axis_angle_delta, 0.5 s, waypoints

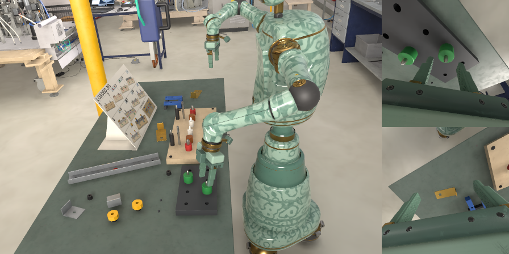R 336 -281 1078, 1 0 -100, 26 97 0, 110. L 368 551 946, 18 11 -98, -50 86 0, 49. Base. Camera 306 1462 1693, 9 -86 -50, -99 -6 -8

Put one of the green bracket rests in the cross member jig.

right position: 0.0 0.0 0.0
left position: -0.1 0.0 -3.7; rotation: 0.32 -0.94 0.08 0.5
base: 0.0 0.0 0.0
